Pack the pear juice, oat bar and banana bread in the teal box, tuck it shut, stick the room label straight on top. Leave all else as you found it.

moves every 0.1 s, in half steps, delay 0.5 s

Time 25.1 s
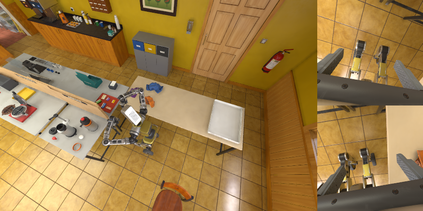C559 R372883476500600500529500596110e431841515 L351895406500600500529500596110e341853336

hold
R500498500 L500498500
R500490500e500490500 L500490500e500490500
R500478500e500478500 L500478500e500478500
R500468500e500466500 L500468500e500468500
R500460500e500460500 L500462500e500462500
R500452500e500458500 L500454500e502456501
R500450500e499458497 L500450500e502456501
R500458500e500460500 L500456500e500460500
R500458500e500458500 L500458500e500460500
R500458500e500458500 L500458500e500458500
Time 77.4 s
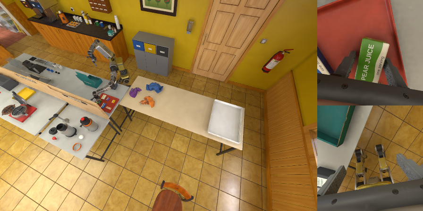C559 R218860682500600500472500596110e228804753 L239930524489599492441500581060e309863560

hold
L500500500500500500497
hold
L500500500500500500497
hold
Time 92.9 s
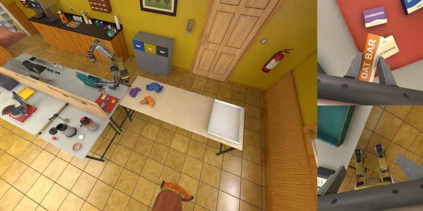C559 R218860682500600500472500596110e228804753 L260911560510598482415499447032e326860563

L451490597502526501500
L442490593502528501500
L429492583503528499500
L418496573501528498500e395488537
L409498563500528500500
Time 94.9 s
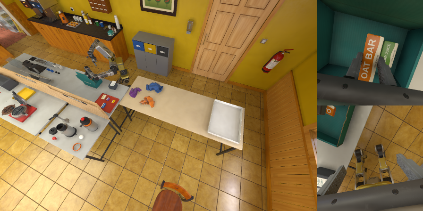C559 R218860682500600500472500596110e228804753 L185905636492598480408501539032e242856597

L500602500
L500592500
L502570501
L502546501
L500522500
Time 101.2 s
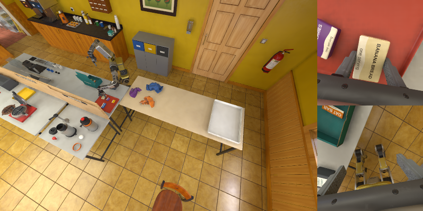C559 R218860682500600500472500596110e228804753 L255931549496599487404500528055e327860563

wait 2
L496458509
L493420525
L487426555
L478454580500502500500
L474470595500504500500
L475476598500504500500
L475478598
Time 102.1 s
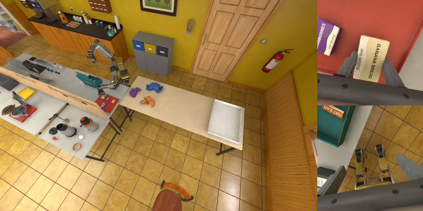C559 R218860682500600500472500596110e228804753 L254925550496599487404500528053e327860563

L475478598500502500500
L473476597500504500500
L472476599503504499500e417500495
L467478597503504499500e403496502
L459480594
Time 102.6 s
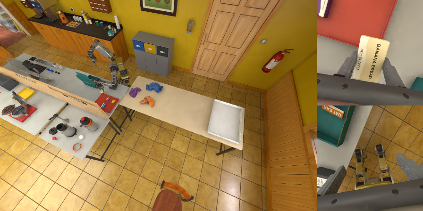C559 R218860682500600500472500596110e228804753 L248913573496599486405500530053e322860562

L448484584500502500500
L434488576500504500500
L421494566502504501500
L413498556502504501500
L408500552
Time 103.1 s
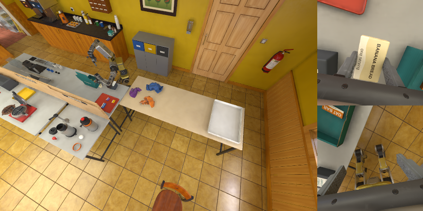C559 R218860682500600500472500596110e228804753 L240907600496599487406500533053e300861561

L407500549499504502500
L407500549499504502500
L413500545
L445500526501502503500
L482500507
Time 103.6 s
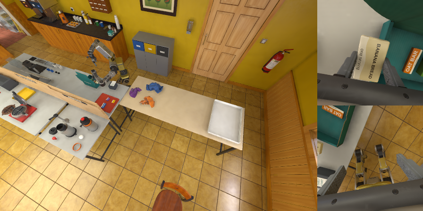C559 R218860682500600500472500596110e228804753 L220905619496599487407500536053e271862569

hold
hold
hold
hold
L499542497
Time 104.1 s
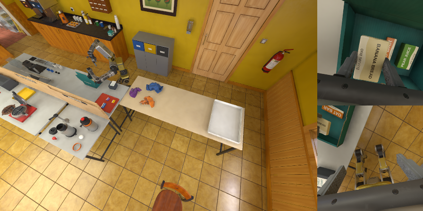C559 R218860682500600500472500596110e228804753 L200905629495599487408500538053e252861584

L498586499
L500602500
L500592500
L501570498
L500544500
L500520500
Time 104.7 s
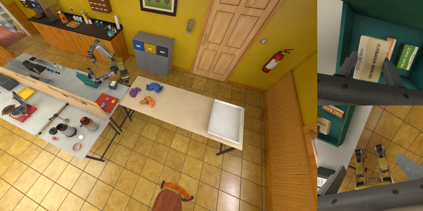C559 R218860682500600500472500596110e228804753 L200908629494599487408499538053e253863583

L500506500501502498511
hold
L500498500500500500500
hold
L500500500
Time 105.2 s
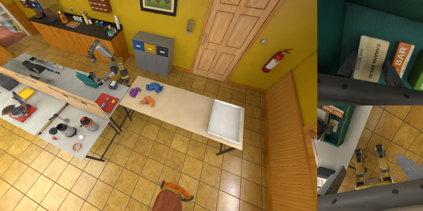C559 R218860682500600500472500596110e228804753 L200930629494599487408500538053e254873584

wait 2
R492496509499516497460 L500468500
R482494516498532495460 L500436500
R480492522496538494460 L499422502
R480492522496538494460 L502424501
R478492521498536495473e509498519 L503424499500498500500
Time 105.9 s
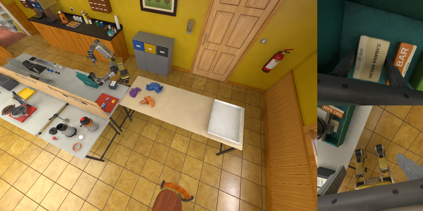C559 R218860682500600500472500596110e228804753 L200931629495599487408500539064e254873584

R479494519498536495500e510496517 L503424497503494499500
R479494519496538494500e505498509 L509424495505490498500e505454493
R478492521496538494500e506502520 L512428492507486499462e514444489
R480492522497536497500 L517432492509482500500e520446485
R480494520498536495500e498510521 L519436491512480498500e524450484
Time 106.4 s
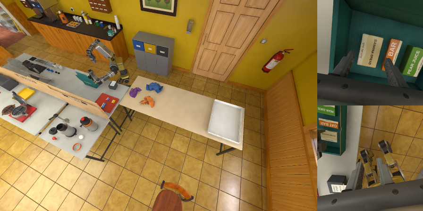C559 R214858686504600497501503600026e228805758 L201913629494599487408500539064e253866583

R479492519496538494500e490518524 L520438489513478499500e527460483
R476494520496538494500 L520440489513478499500
R479494519498536495500 L520442489513478499500
R479492519498536495500e499510517 L520440489513478499500e528464486
R479492519498536495500e493518521 L520440489513478499500e529462489
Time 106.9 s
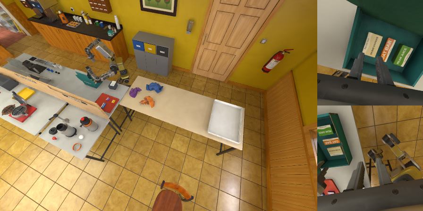C559 R208856692507599492536505593026e231804763 L204894627496600493404498527026e255854581

R478494521498536495500 L519440491512476498500e526472490
R478494521498538495500 L519442491512478497500
R479492519496538494500e501510518 L520440489513478499500
R477492518496536494500e496518520 L520440489513478499500
R476492520498536495500e497512516 L518440488513478499500e531468494
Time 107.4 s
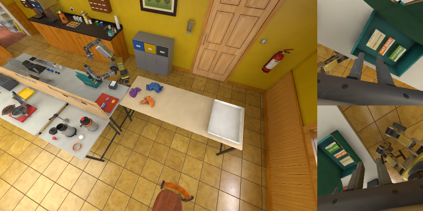C559 R202854697509599486566505575026e230808768 L209877624497600506400496506026e263845577

R478492521498536495500 L518440488513476499500e530466496
R481494518497534497500 L519444491512478498500e524478495
R487496510499522497500 L511466494507488499500
R494498504
R500500500500500500500
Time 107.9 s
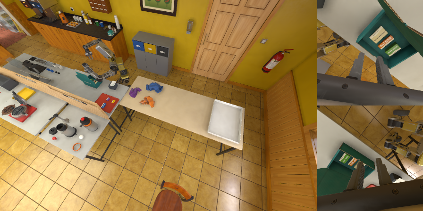C559 R196853703509598480588502547026e229812773 L215861621495598517401498484026e269839574

hold
R500500500
B500500494
B500500483
B500500470
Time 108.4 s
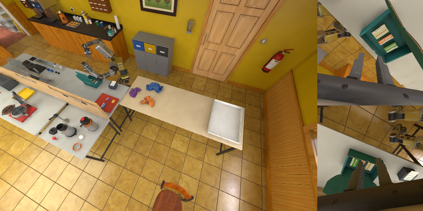C559 R192851706507597477596500528026e230812776 L218851620493597523404500472026e274833573

R501500503 L498500504 B500500459
R501500503 B500500449
B500500440
B500500433
B500500428
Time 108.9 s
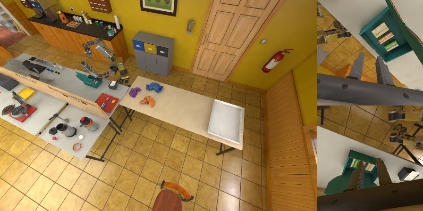C559 R193851709506597477597500525026e232812778 L215851622494597523403500475026e272833574

B500500425
R501500503 B500500423
B500500424
R500500500 B500500428
L500500500 B501500433
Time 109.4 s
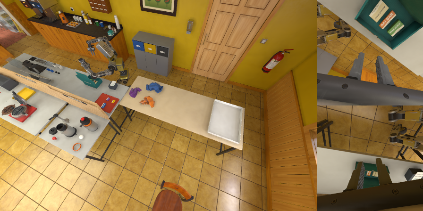C559 R199851733501597476600500504026e251812790 L202851643500597524400500497026e248833583

B501500440
B500500448
B500500458
B500500470
R498500499 L499500497 B500500482
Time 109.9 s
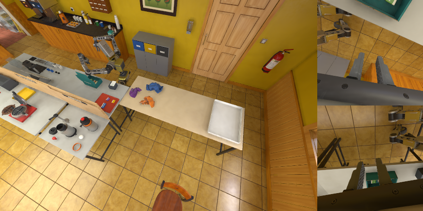C559 R215851761494597476597500476026e281812801 L193851674506597523403500525026e220833603

R499500497
R499500497 B506500499
B515500501
B526500500
B535500500
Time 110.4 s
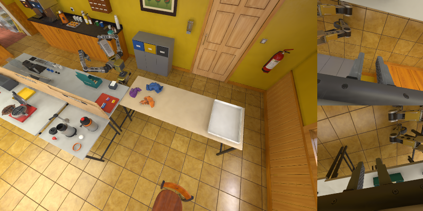C559 R228851774490597478592500460026e301812804 L191851692510597522409500540026e205833619

B544500500
B552500500
B558500500
B562500500
B565500500
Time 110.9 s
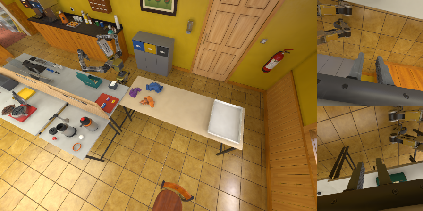C559 R221851778490597478591500460026e296812806 L184851695510597522409500541026e199833623

B567500500
B568500500
B566500500
B563500500
B559500500
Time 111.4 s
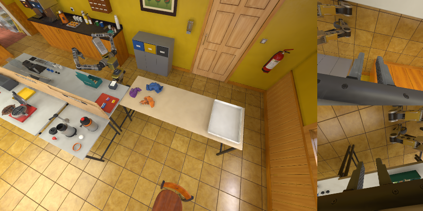C559 R193851790490597478592500460026e270812818 L156851708510597522409500541026e172833634

B553500500
B546500500
B538500500
B529500500
B519500500
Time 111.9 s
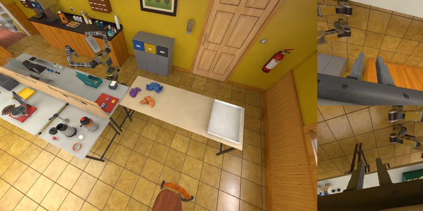C559 R160851805490597478592500460026e237812832 L123851723510597522409500541026e139833649

B509500500
B501500505
B498500512
B498500515
B500500510
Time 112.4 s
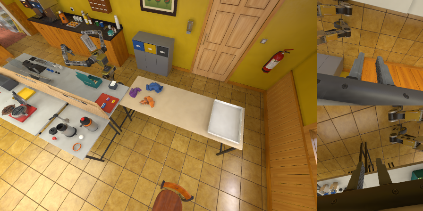C559 R140852814490597478592500460026e215812842 L103851732510597522409500541026e117833659

hold
L500500500 B500500501
B500500503
B500500506
B499500508
